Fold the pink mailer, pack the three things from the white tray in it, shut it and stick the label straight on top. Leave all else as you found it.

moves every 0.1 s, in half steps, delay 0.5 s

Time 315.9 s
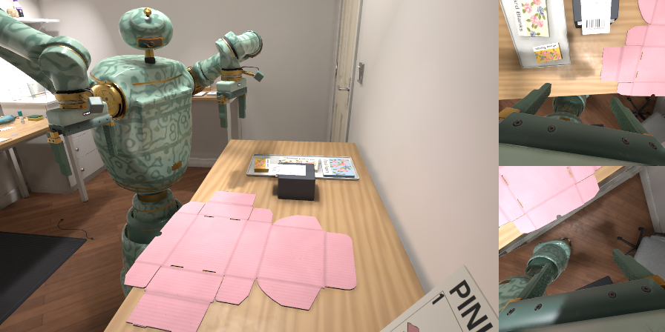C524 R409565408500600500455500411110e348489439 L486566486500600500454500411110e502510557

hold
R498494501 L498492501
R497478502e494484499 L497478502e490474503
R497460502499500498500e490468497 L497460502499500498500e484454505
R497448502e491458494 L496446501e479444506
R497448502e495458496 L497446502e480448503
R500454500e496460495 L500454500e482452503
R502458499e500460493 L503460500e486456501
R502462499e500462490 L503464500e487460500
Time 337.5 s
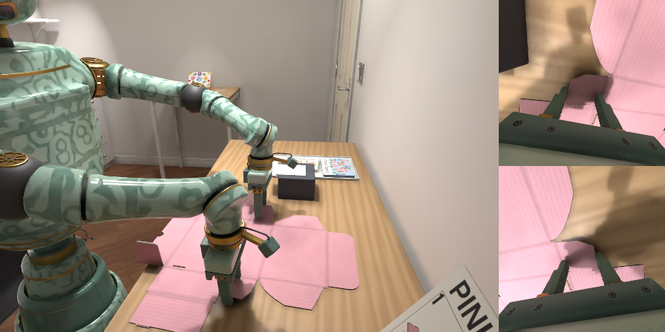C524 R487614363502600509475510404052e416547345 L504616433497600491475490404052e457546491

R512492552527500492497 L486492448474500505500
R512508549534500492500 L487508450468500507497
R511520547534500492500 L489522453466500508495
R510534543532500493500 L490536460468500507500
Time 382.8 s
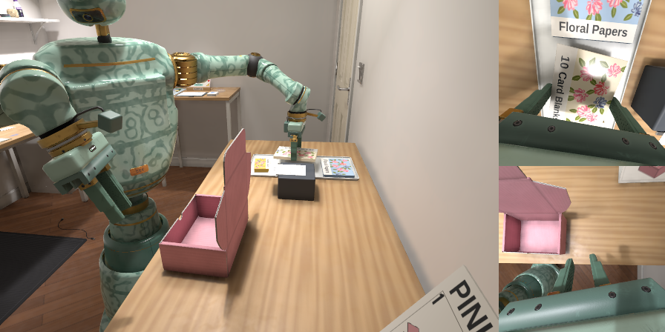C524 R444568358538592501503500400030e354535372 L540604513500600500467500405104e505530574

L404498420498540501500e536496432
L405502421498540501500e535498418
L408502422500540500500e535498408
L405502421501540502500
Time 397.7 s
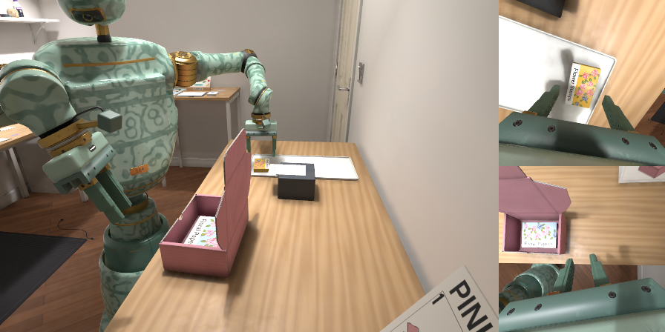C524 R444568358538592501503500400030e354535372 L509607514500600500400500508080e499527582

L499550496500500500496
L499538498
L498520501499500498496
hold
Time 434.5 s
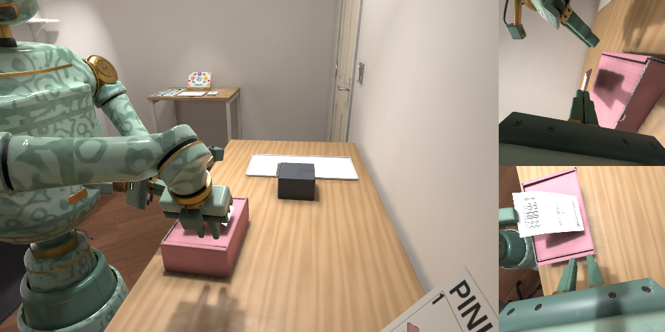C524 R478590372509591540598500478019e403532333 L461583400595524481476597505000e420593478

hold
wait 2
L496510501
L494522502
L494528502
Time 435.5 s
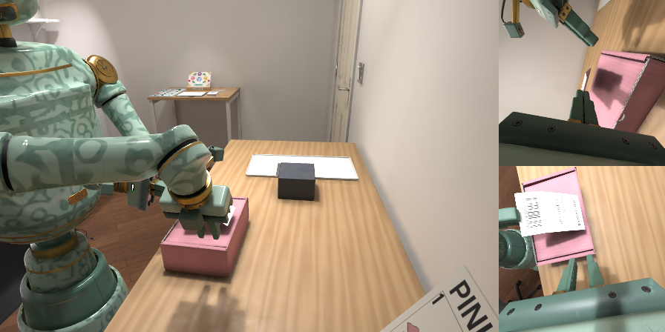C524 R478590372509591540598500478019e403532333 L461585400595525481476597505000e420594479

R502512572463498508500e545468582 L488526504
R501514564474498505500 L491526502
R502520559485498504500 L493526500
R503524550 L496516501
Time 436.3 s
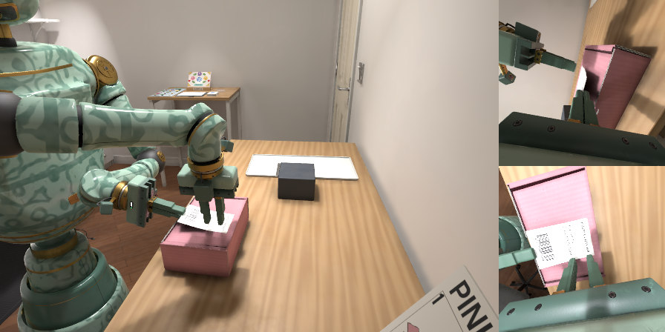C524 R478594390502599512598500480019e413526350 L458596401595524481476597505000e417596482

hold
R500508500
hold
L499498498500500500512
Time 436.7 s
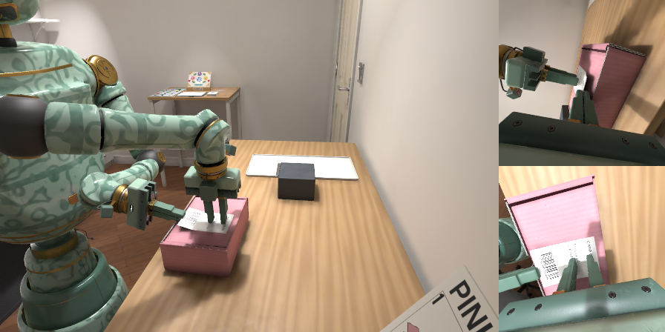C524 R479599397502599510598500480019e416529358 L458598401595524481476597505000e416596483

L499496498
R500508500500500500500 L494494499
L475486504
R498506501 L461480512500502500505
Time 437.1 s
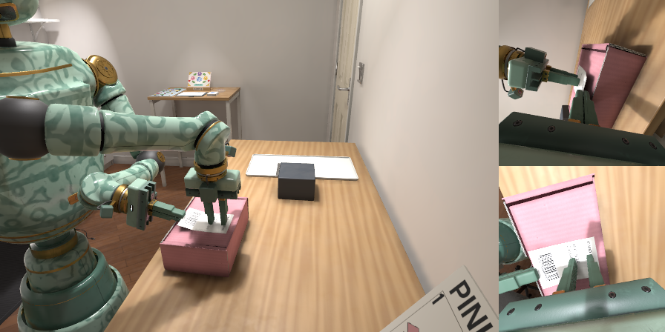C524 R479600397502599510598500480020e416530358 L458598401595524481476597505000e416596483

R497490500 L477480525502514506500e509502536
R491474502 L503484540505524514504e540488570
R459474509 L516484551508530517500
R424488515 L514484552508532517505
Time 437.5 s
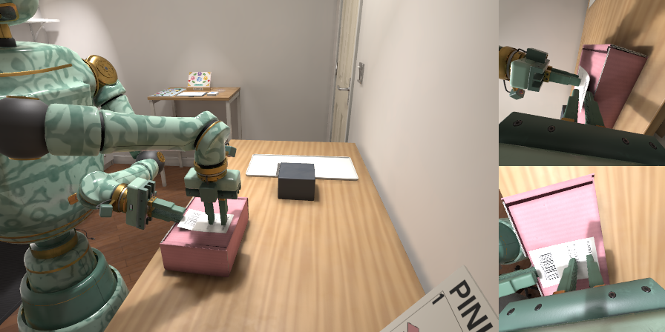C524 R479600397502599510598500480019e416530358 L457597401595524481476597505012e416596482

R426508511e483480458 L512484549506532515500
R453520508 L513482548506532515510
R479526506 L518482554506530515500
R492524503 L520480560508528514521
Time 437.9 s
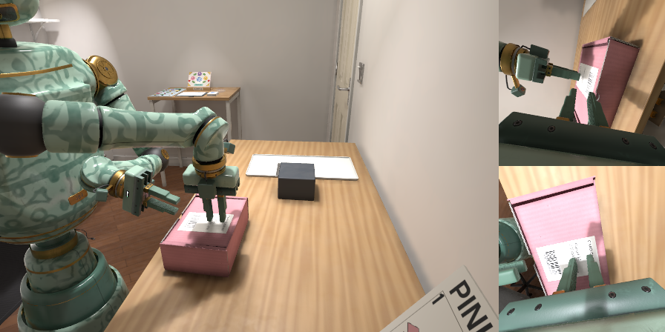C524 R478597398502599510598500480019e416528357 L454593407590531470471595511021e418597490

R497514500 L523474573508522511500e532412611
L529470584508518511521
L535470589508516511500
L536470591507516510522
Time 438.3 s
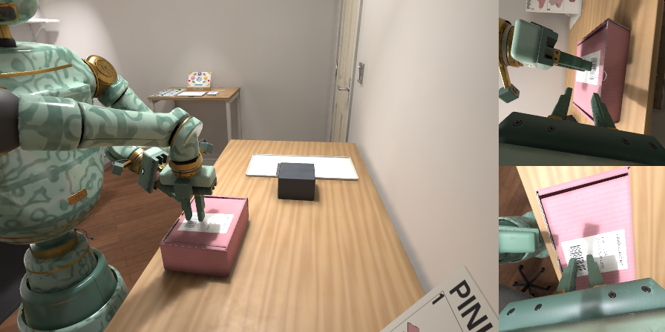C524 R466599400502599510598500480019e412524349 L457590418577543452464590523036e428589510

L536468591509516508500
L531470584508514507500
L521480554504510505500
L509492518
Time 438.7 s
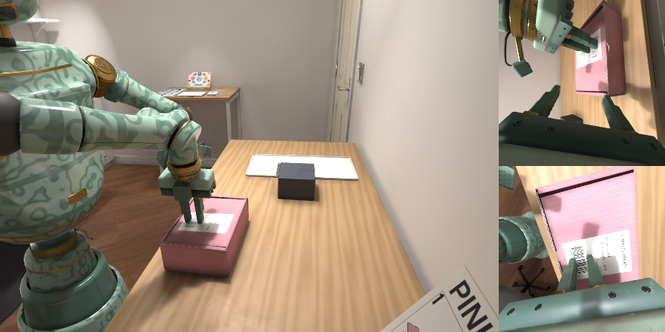C524 R465600400503599510598499480019e412525348 L462585434565552444461586534078e435571533

L503498500
hold
R499504498
R499476498
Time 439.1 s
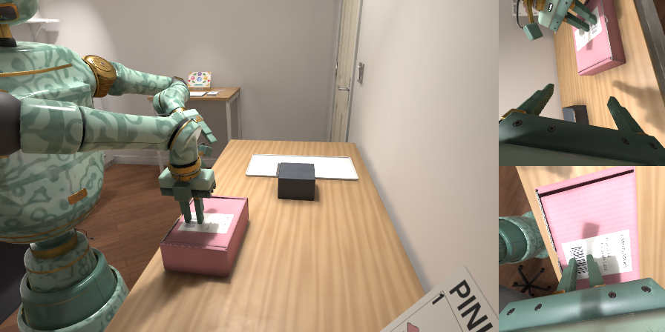C524 R465600400503599510598499480019e412525348 L469579452556558441461581543100e429549554

R498442494501502502526
R497422467503506500500
R494424436506512501539
R495428421507516502500
R494428419507516502528
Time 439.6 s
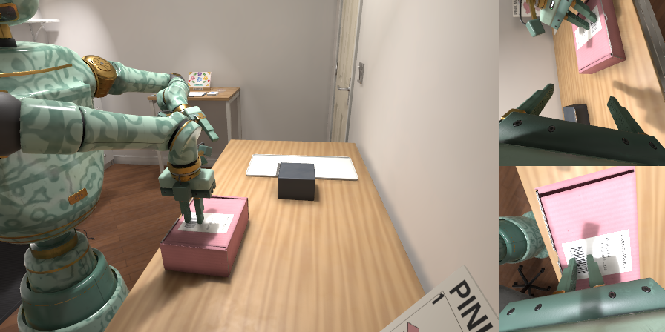C524 R465600400503599510598499480020e412525348 L470579452554559440461581543100e427546557

R495432424506514501500e459460456
R495438431506514501500e461466462
R496460455
R499482478501504502500
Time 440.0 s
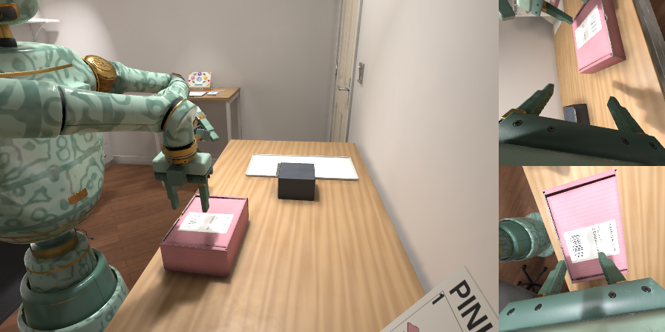C524 R465587394503599512597500476072e408518342 L470579453554559440461581543100e427546557

R501492494
hold
hold
hold
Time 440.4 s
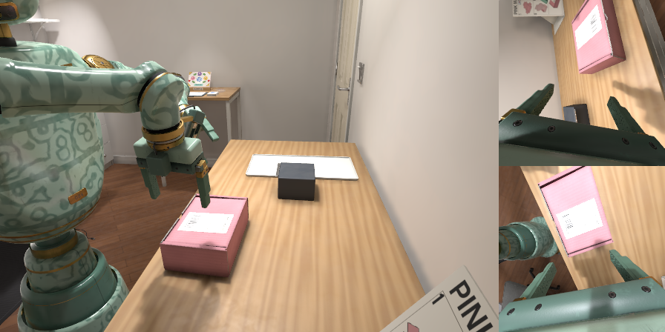C524 R464573378504599517594502465100e400510332 L470579452554559440461581543100e427545557

hold
hold
R500500500
R500502500
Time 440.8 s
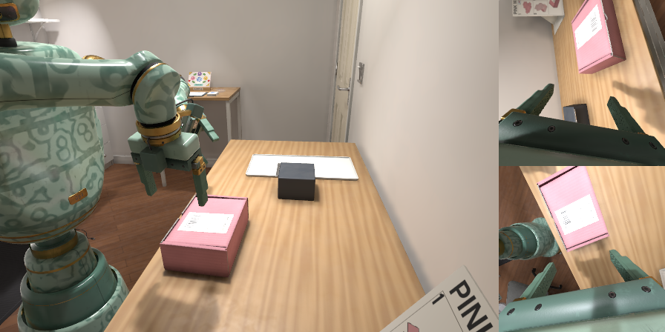C524 R463570375504598517593503464100e398509331 L470579452554559440461581543100e427546557

hold
hold
hold
hold
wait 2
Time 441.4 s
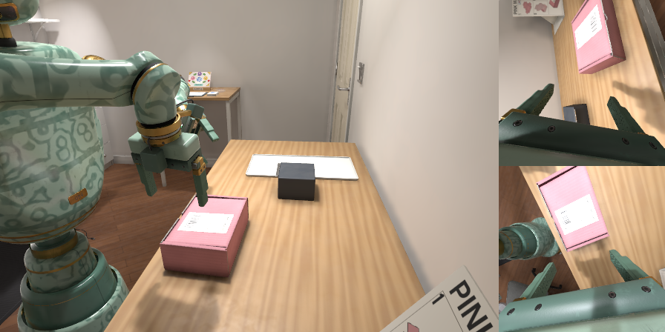C524 R464570375504598517593503464100e398510331 L470579452554559440461581543100e427546557

hold
hold
hold
hold
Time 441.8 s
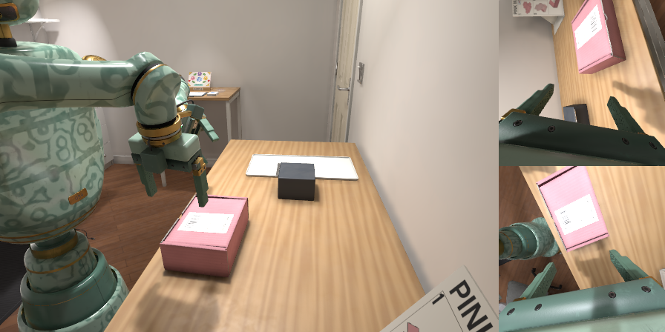C524 R464570375504598517593503464100e399510331 L470579452554559440461581543100e427546557

hold
hold
hold
hold
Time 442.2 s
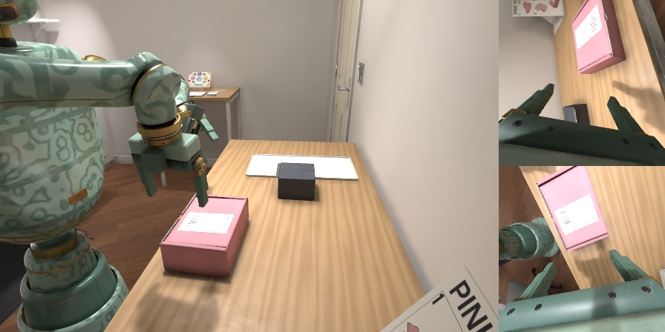C524 R464570375504598517593503464100e399510331 L470579452554559440461581543100e427546557

done
